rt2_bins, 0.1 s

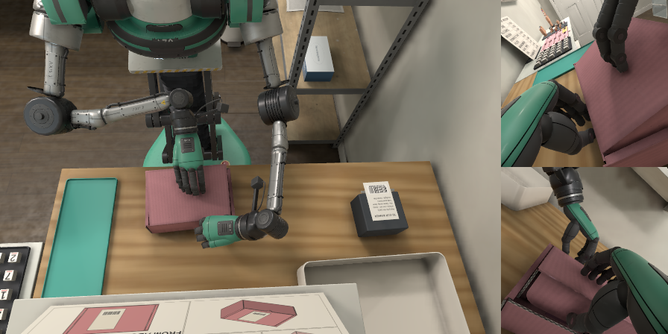R 424 59 886, 32 6 -95, 95 2 32, 60, tips 15 8 124, 21 83 125, 4 84 125, -13 83 122, -27 83 109. L 543 80 836, -19 -22 -96, -3 98 -22, 10, tips 15 -34 124, 21 -59 126, 4 -59 125, -13 -60 122, -28 -62 109. Base. Camera 776 121 1696, -42 9 -90, 10 99 5

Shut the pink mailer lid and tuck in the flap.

0 124 127 127 128 135 128 73 128 126 128 128 130 128 128 130 128 128 129 128 128 130 128 128 128 128 128 128 128 228 128 128 128 128 128 128 128 128 128 128 128 128 128 128 128 128 128 128
